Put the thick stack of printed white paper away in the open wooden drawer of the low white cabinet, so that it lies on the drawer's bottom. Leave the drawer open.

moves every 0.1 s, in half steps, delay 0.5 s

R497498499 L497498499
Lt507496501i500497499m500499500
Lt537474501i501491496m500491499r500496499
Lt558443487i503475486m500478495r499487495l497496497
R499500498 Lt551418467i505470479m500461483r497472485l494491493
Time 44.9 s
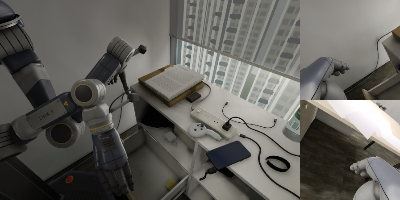C541 R472612309501600503537503407096t515488623i521606624m504606625r487607622l472604602e389590319 L459605400502600500561499421096t515512623i521394624m504394625r487393622l472396602e427596333

Lt511411453i505470475m500464479r496469480l490484486
Lt486438463i503484485r496479484l491484485
Lt479468482i501495495m501491491l494492492
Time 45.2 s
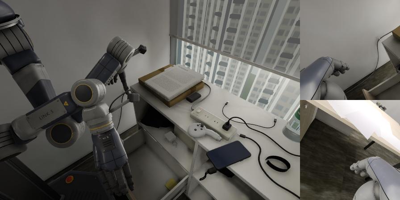C541 R472612309501600503537502407096t515488623i521606624m504606625r487607622l472604602e389590319 L459605400502600500561499421096t516511623i521394624m504394625r487393622l472396602e427596333

Lt489491496i500501500m501498498r499498498l497497497
Li499519511m500511508r500504504l499500500
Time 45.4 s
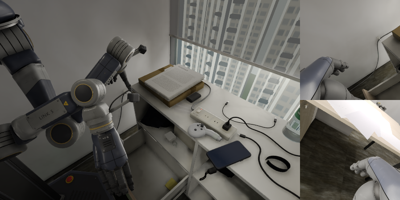C541 R472611309501600503537502407096t515488623i521606624m504606625r487607622l472604602e389590319 L459605400502600500561499421083t564476619i523379617m504378623r487384619l471395602e427596333

Lt501502502i497541511m500537517r502523513l501508505
Lt501503503i497552501m500554510r503546512l504528509
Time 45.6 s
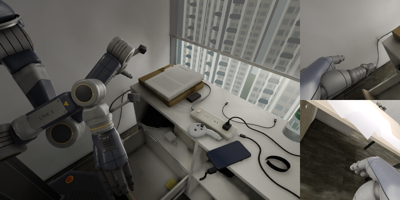C541 R472612309501600503537502407096t515488623i521606624m504606625r487607622l472604602e389590319 L459605400502600500561499421045t577417585i526362604m504352608r484362605l465386595e427596333

Lt502504503i498539492m500552499r503549503l506543503
Lt504504502r502537494l505536495
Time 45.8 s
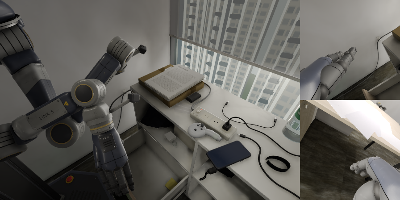C541 R472612309501600503537502407096t515488623i521606624m504606625r487607622l472604602e389590319 L459605400502600500561499421033t564401577i526359601m504348604r483358601l462381590e427596333

Lt503502501r501518494
Lm500505498l501506497
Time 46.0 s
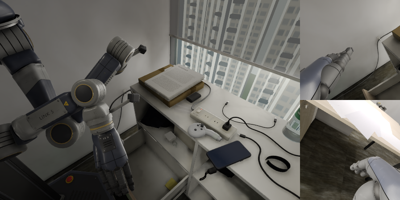C541 R472612309501600503537502407096t515488623i521606624m504606625r487607622l472604602e389590319 L459605400502600500561499421022t560399576i526371610m504354609r483361603l461382591e427596333

Lr500504498l501504497
L509496507502506499500
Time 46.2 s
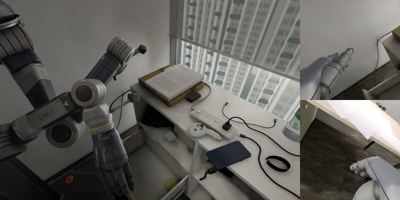C541 R472612309501600503537502407096t515488623i521606624m504606625r487607622l472604602e389590319 L459605400502600500561499421000t561401579i523409611m505394618r485393615l464401600e427596333

L525490520504514500500
L545484536509522501500
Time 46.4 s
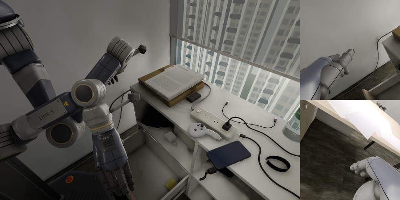C541 R472612309501600503537502407096t515488623i521606624m504606625r487607622l472604602e389590319 L459605400502600500561499421000t563404580i523419606m504413613r486416609l468426595e427596333

L561480549511530500500e537480511
L572476559511536500500e542476513
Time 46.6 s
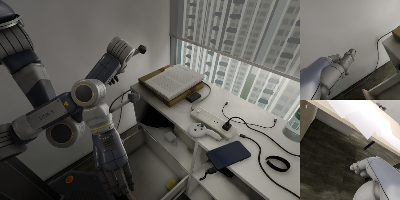C541 R472612309501600503537502407096t515488623i521606624m504606625r487607622l472604602e389590319 L459605400502600500561499421000t564404580i523419605m504415612r487420608l468429593e427596333

L579472567513540501500e543480526
L585470571515544500500e541484533
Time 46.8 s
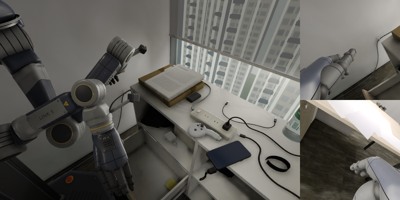C541 R472612309501600503537502407096t515488623i521606624m504606625r487607622l472604602e389590319 L460605401502600500560499420000t564404580i523419605m504416611r486421607l469431591e427596334

L589470574516544498500e541484537
R497498499 L589470574516544498500e538482541
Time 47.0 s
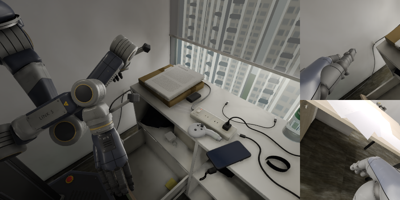C541 R472612309501600503537502407096t515488623i521606624m504606625r487607622l472604602e389590319 L466603406501600504551503414000t564404580i523419605m504416611r486422606l469432591e432594335

L587470570517544499500e537482543
L587470570517544499500e536480546
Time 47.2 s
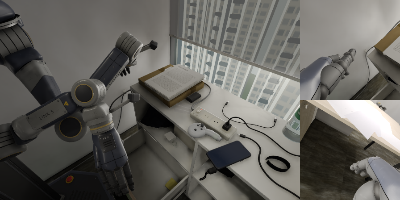C541 R472612309501600503537502407096t515488623i521606624m504606625r487607622l472604602e389590319 L473601411502600506542505409000t564404580i523419605m504416611r486422606l468432591e435592336

L586470573514546498500
L586470573514546498500
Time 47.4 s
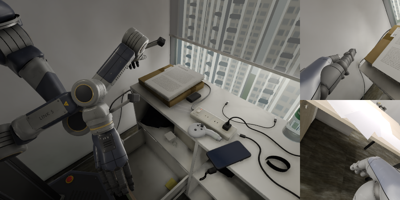C541 R472612309501600503537502407096t515488623i521606624m504606625r487607622l472604602e389590319 L484597421503599512523511403000t564404580i523419605m504416611r486422606l468432591e442589342

L586470573516544498500
L586470573516544498500
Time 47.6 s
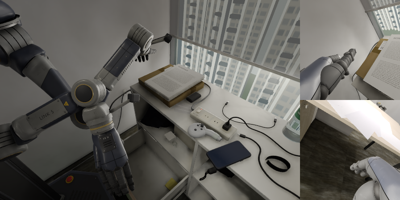C541 R472611309501600503537502407096t515488623i521606624m504606625r487607622l472604602e389590319 L494594430505598517507517402000t564404580i523419605m504416611r486422606l468432591e447587347

L586470573517544499500
L586470573517544499500
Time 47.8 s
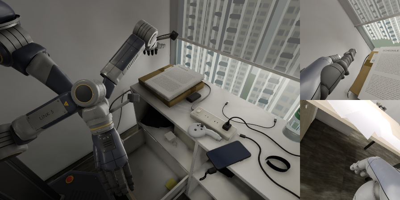C541 R472612309501600503537502407096t515488623i521606624m504606625r487607622l472604602e389590319 L504591438508597521490522403000t564404580i523419605m504416611r486422606l468432591e451584352

L586470573514544498500
L580470569514542498500
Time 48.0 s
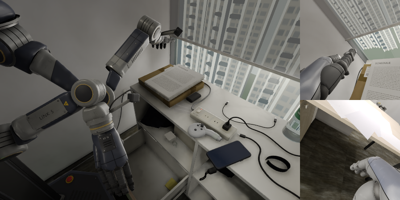C541 R472612309501600503537502407096t515488623i521606624m504606625r487607622l472604602e389590319 L511589444510597524478525406000t564404580i523419605m504416611r486422606l468432591e453582356

L573472563514540498500
L562478552510534498500
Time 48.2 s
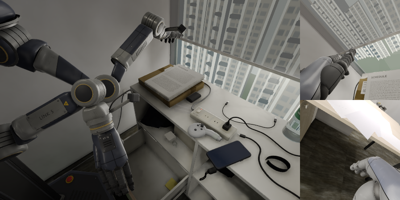C541 R472612309501600503537502407096t515488623i521606624m504606625r487607622l472604602e389590319 L524585454515595528459532414000t564404580i523419605m504416611r486422606l468432591e458577367

L546482539507526497500
L527486524506516498500
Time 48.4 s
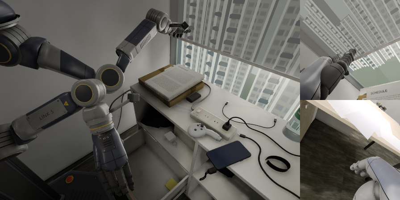C541 R472612309501600503537502407096t515488623i521606624m504606625r487607622l472604602e389590319 L531583460518594530449535422000t564404580i523419605m504416611r486422606l468432591e459574371

L509492507
hold
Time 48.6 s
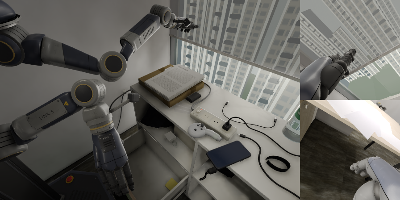C541 R472612309501600503537502407096t515488623i521606624m504606625r487607622l472604602e389590319 L540580468523592531437538432000t564404580i523419605m504416611r486422606l468432591e461568381

hold
hold
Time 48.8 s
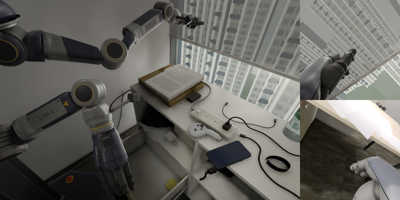C541 R472612309501600503537502407096t515488623i521606624m504606625r487607622l472604602e389590319 L549577476527591532428541444000t564404580i523419605m504416611r486422606l468432591e460557395

hold
hold
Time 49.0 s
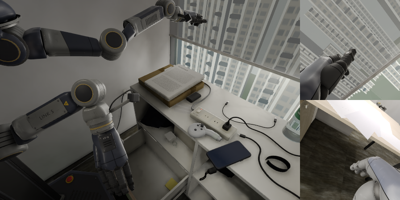C541 R472612309501600503537502407096t515488623i521606624m504606625r487607622l472604602e389590319 L552576478529590532425542449000t564404580i523419605m504416611r486422606l468432591e460555398

L494494496
hold
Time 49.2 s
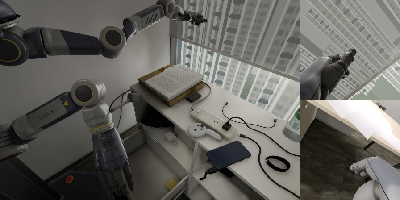C541 R472612309501600503537502407096t515488623i521606624m504606625r487607622l472604602e389590319 L552576478529590532425542449000t564404580i523419605m504416611r486422606l468432591e460555398

hold
hold
hold
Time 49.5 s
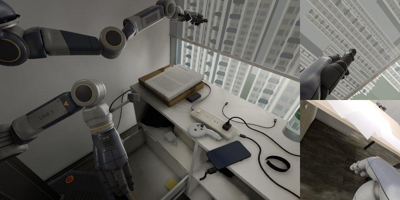C541 R472612309501600503537502407096t515488623i521606624m504606625r487607622l472604602e389590319 L552576478529590532425542449000t564404580i523419605m504416611r486422606l468432591e460555398

R497504499 L497502497
R497512499e503512501 L497510497e501508497
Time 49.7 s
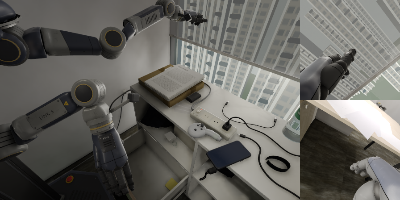C541 R472612309501600503537502407096t515488623i521606624m504606625r487607622l472604602e389590319 L551576478529590532425542449000t564404580i523419605m504416611r486422606l468432591e460556397

R497522499e503522501 L497520497e502520499
R499530498e503532501 L497528497e501532502
R499538498e503538501 L497536499e499538503
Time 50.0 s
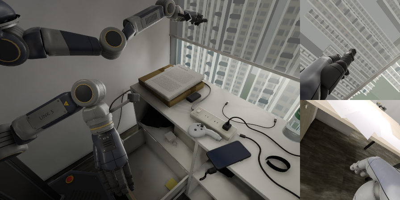C541 R472612309501600503537502407096t515488623i521606624m504606625r487607622l472604602e389590319 L552576478529590532425542449000t564404580i523419605m504416611r486422606l468432591e460556397

R497546499e502544499 L497546497e499544503
R497552499e498546496 L497550497e499548503
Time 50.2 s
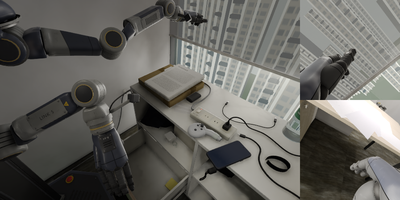C541 R472613309501600503537502407096t515488623i521606624m504606625r487607622l472604602e389591319 L551577478529590532425542449000t564404580i523419605m504416611r486422606l468432591e460556397

R497548499e499544498 L497546497e499544503
R497544499e502542499 L497542499e499542503
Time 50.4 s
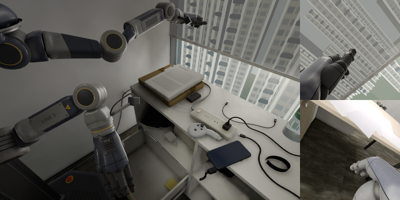C541 R472616309501600503537502407096t515488623i521606624m504606625r487607622l472604602e389594319 L551581477529590532425542449000t564404580i523419605m504416611r486422606l468432591e460560397

R499542498e503542501 L497540499e499542503
R499542498e503542501 L497540497e499544503
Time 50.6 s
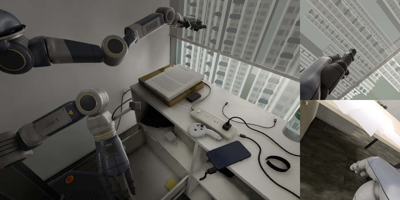C541 R472622309501600503537502407096t515488623i521606624m504606625r487607622l472604602e389600319 L551586477529590532425542449000t564404580i523419605m504416611r486422606l468432591e460565397

R497542499e503542501 L497538497e499542503
R497542499e502542499 L497540497e499542503
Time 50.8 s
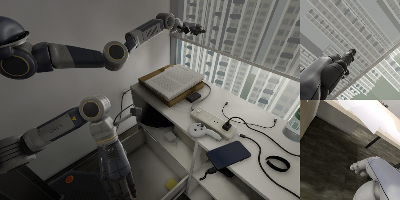C541 R472627309501600503537502407096t515488623i521606624m504606625r487607622l472604602e389605318 L551592477529590532425542449000t564404580i523419605m504416611r486422606l468432591e460570396

R497538499e503540501 L497538499e499540503
R499540498e503540501 L497538499e499542503
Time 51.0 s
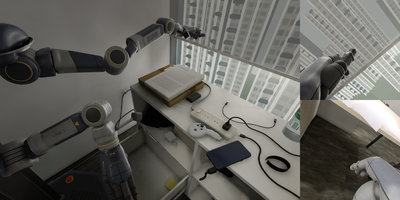C541 R472631309501600503537502407096t515488623i521606624m504606625r487607622l472604602e389607318 L552596477529590532425542449000t564404580i523419605m504416611r486422606l468432591e460572396

R499542498e503542501 L497540499e499542503
R497542499e502542499 L497542497e498544501
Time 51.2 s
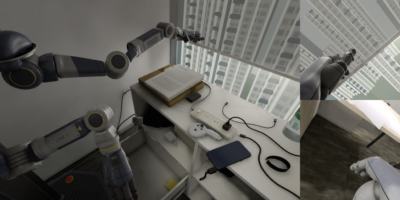C541 R472636309501600503537502407096t515488623i521606624m504606625r487607622l472604602e389612318 L551600477529590532425542449000t564404580i523419605m504416611r486422606l468432591e460577397

R497542499e500540500 L497540497e498542501
R499540498e500540500 L497538497e499540503
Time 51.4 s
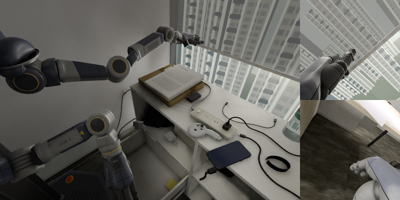C541 R472642309501600503537502407096t515488623i521606624m504606625r487607622l472604602e389619318 L552606477529590532425542449000t564404580i523419605m504416611r486422606l468432591e460584397

R499540498e503540501 L497538499e499540503
R497540499e503542501 L497540499e499542503
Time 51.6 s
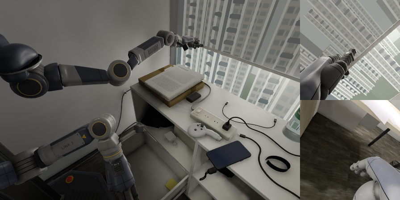C541 R472646309501600503537502407096t515488623i521606624m504606625r487607622l472604602e389624318 L552611478529590532425542449000t564404580i523419605m504416611r486422606l468432591e460589397

R497540499e503542501 L497538499e501542502
R497544499e502544499 L497540497e500544500
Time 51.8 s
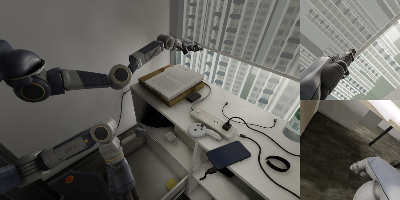C541 R472650309501600503537502407096t515488623i521606624m504606625r487607622l472604602e389626318 L551614477529590532425542449000t564404580i523419605m504416611r486422606l468432591e460591397

R499544498e502542499 L497540497e498544501
R499540498e503540501 L497538499e499540503
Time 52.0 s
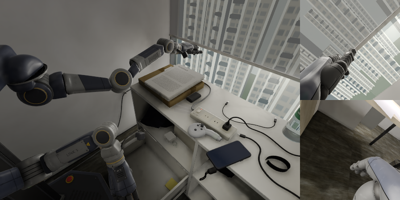C541 R472654309501600503537502407096t515488623i521606624m504606625r487607622l472604602e389630318 L551619477529590532425542449000t564404580i523419605m504416611r486422606l468432591e460596397

R499534498e503538503 L497532499e499538503
R497526499e504534505 L497524499e501534502
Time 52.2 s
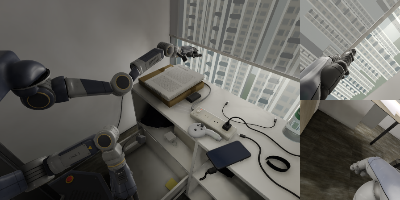C541 R472660309501600503537502407096t515488623i521606624m504606625r487607622l472604602e389638319 L551625478529590532425542449000t564404580i523419605m504416611r486422606l468432591e460603397

R497516499e503522503 L497514499e501522502
L497506497
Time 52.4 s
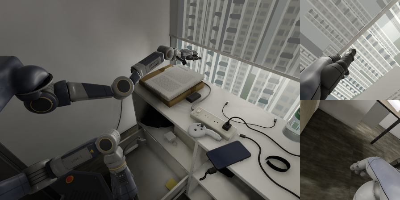C541 R472664309501600503537502407096t515488623i521606624m504606625r487607622l472604602e389640318 L551628477529590532425542449000t564404580i523419605m504416611r486422606l468432591e460605397

L497500497
hold
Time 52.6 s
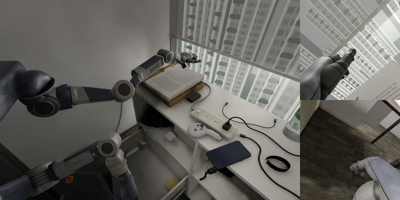C541 R472669309501600503537502407096t515488623i521606624m504606625r487607622l472604602e389647319 L551634477529590532425542449000t564404580i523419605m504416611r486422606l468432591e460612397

hold
R500502500
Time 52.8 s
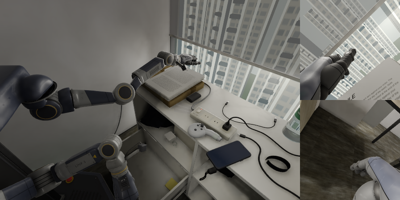C541 R472671309501600503537502407096t515488623i521606624m504606625r487607622l472604602e389650319 L551636478529590532425542449000t564404580i523419605m504416611r486422606l468432591e460615397

L497498499
L503506503499500498500
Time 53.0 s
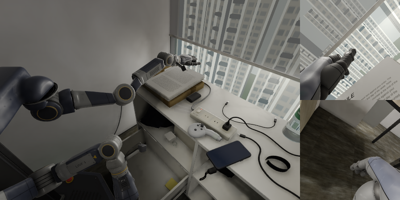C541 R472671309501600503537502407096t515488623i521606624m504606625r487607622l472604602e389650319 L551636477529590532425542449000t564404580i523419605m504416611r486422606l468432591e460615397

L510514509498500496500
L508524510
L505532507
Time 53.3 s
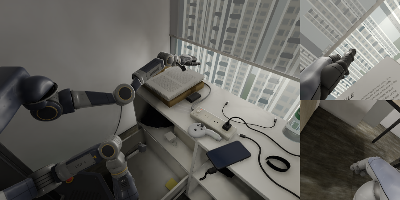C541 R472671309501600503537502407096t515488623i521606624m504606625r487607622l472604602e389650319 L551636477529590532425542449000t564404580i523419605m504416611r486422606l468432591e460615397

L503532501
L500526500
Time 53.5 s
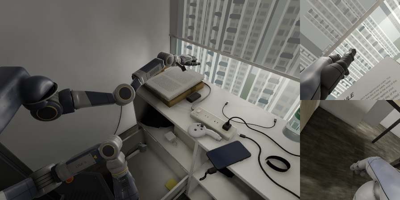C541 R472672309501600503537502407096t515488623i521606624m504606625r487607622l472604602e389650319 L552636477529590532425542449000t564404580i523419605m504416611r486422606l468432591e460615397

L494518496
L491512493
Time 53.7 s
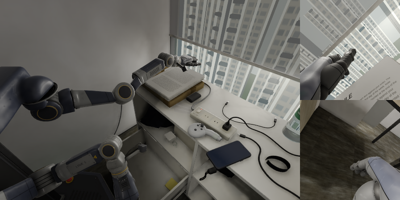C541 R472672309501600503537502407096t515488623i521606624m504606625r487607622l472604602e389650319 L553638478530590531426543448000t564404580i523419605m504416611r486422606l468432591e460614399

L487506488
L483500485
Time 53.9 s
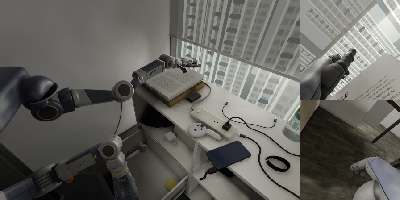C541 R472672309501600503537502407096t515488623i521606624m504606625r487607622l472604602e389650319 L554642479530590531426543448000t564404580i523419605m504416611r486422606l468432591e458614402

L478500483l500500501
L475500480i500502499r501502499
